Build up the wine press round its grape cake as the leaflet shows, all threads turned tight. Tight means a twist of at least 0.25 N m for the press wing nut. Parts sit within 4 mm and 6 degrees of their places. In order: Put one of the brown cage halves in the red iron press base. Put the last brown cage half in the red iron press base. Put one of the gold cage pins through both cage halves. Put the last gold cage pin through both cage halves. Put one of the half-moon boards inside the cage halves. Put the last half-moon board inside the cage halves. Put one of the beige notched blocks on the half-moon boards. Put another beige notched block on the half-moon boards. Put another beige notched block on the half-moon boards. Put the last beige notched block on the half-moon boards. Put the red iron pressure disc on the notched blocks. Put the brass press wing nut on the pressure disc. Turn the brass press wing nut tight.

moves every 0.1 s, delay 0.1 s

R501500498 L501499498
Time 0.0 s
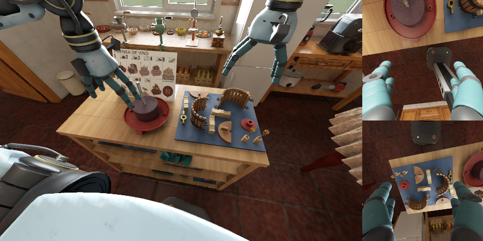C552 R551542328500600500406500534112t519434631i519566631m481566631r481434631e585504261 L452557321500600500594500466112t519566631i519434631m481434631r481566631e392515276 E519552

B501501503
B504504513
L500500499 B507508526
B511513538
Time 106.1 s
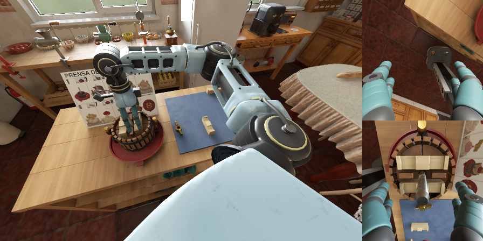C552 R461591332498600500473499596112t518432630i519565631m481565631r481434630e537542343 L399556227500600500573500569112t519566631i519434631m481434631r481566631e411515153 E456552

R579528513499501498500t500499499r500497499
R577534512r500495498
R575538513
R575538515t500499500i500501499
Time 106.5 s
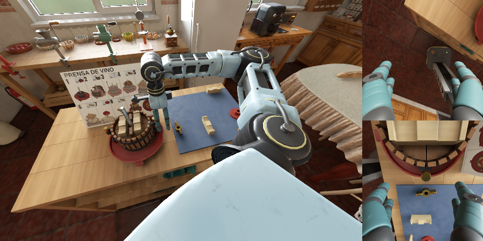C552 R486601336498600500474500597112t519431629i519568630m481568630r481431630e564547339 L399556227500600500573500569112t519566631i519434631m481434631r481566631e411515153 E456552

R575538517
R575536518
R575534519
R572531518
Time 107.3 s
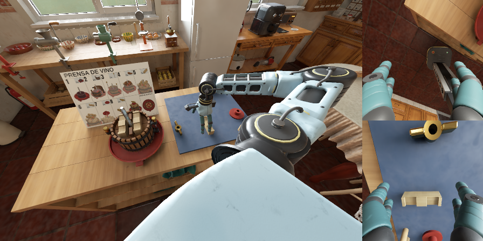C552 R532622347500600500475500597112t518431629i519569629m481569630r481431629e598546314 L398556228500600500573500569112t519566631i519434631m481434631r481566631e410514153 E456552

R515502501
hold
hold
hold
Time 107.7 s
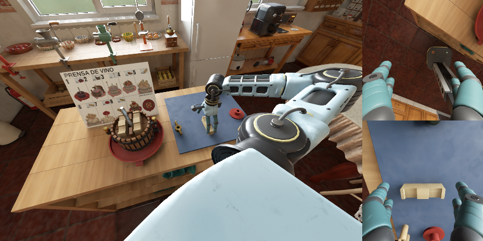C552 R536623348500600500475500597112t518431629i519569629m481569630r481431629e599546311 L398556228500600500573500569112t519566631i519434631m481434631r481566631e411514153 E456552

R500500499
hold
R500504499
R499510499
R499517498t500512502i500489502m500488501r500511502
R499521498
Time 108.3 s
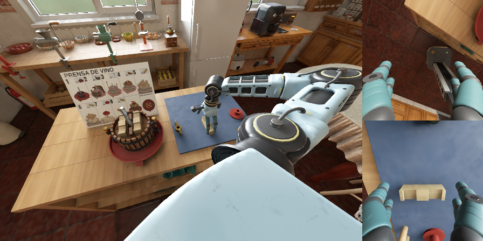C552 R536626348501600500475500597112t519434630i519567630m481566630r481433630e598546313 L398556228500600500573500569112t519566631i519434631m481434631r481566631e411514153 E456552

R500518498t500507501i500492501m500493501r500508501
R500511499500500501500t500502500m500498500
R501506499t500503501i500495502m500494502r500507502
R500502499t500507501i500490502m500487503r500513503
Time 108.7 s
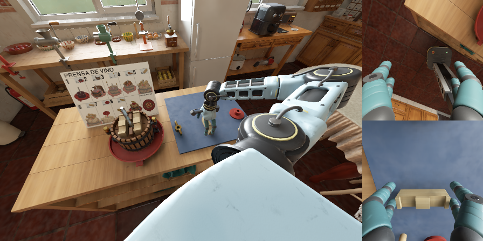C552 R535631348500600500475500597099t519442631i519558631m481561631r481439630e598546314 L398556228500600500573500569112t519566631i519434631m481434631r481566631e411514153 E456552

Rt500507501i500489502m500485503r500514503
Rt500506501i500490501m500484503r500515503
Rt500504501i500492501m500482503r500517503
R500498499t500495499i500508498m500496500r500504500
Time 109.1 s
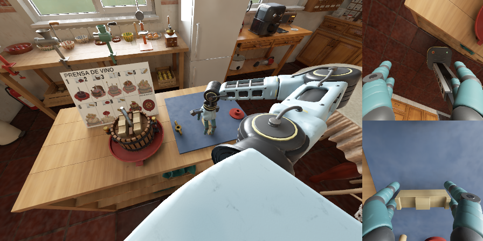C552 R535631348500600500475500597080t519450633i519546633m481560631r481440631e597546314 L398556228500600500573500569112t519566631i519434631m481434631r481566631e411514153 E456552

R500493499m500495500r500505500
R501486499r500506501e504502495
R501482499m500493501r500507501
R501481499r500508501
